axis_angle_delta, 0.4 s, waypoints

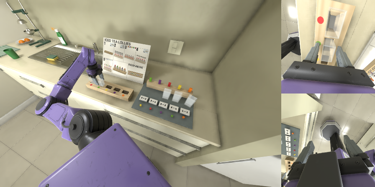R 328 -232 319, 0 0 -100, -57 -82 0, 94. L 246 663 76, 0 -1 -100, 91 41 0, 52. Head 46 50. Camera 103 57 566, 44 47 -77, 72 -69 0

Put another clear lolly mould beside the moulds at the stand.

right position: 0.0 0.0 0.0; rotation: -0.82 -0.10 -0.57 0.2
left position: 0.0 0.0 1.4; rotation: 0.74 -0.13 0.66 0.8
